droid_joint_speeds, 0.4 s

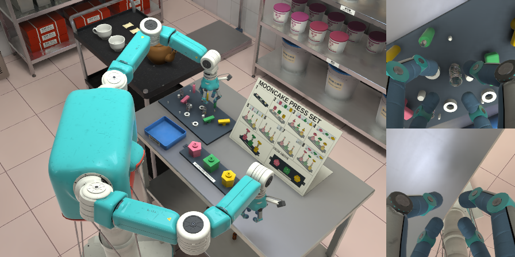R joints 84 45 -72 77 -88 90 27, 547 -205 103, -1 0 -100, -93 -36 1, 27, tips 0 -20 123, 20 0 123, 0 20 123, -20 0 123. L joints 85 87 -89 104 -79 75 -4, 438 425 96, 0 -1 -100, 82 -58 1, 38, tips 0 26 123, 26 0 123, 0 -26 123, -26 0 123. Torso joints 425. Base. Camera 319 -1009 1339, 2 71 -71, 100 -4 -1

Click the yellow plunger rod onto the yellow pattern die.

[0.00, 0.00, 0.00, 0.00, 0.00, 0.00, 0.00, 0.79, 0.000, 0.000, 0.000, 0.000, 0.000, 0.000, 0.000, 0.000, 0.000, 0.000, 0.000, 0.000, -0.16, 0.22, 0.01, -0.29, 0.06, -0.02, -0.49, 0.69, 0.000, 0.000, 0.000, 0.000, 0.000, 0.000, 0.000, 0.000, 0.000, 0.000, 0.000, 0.000, 0.000, 0.000, 0.000, 0.000]
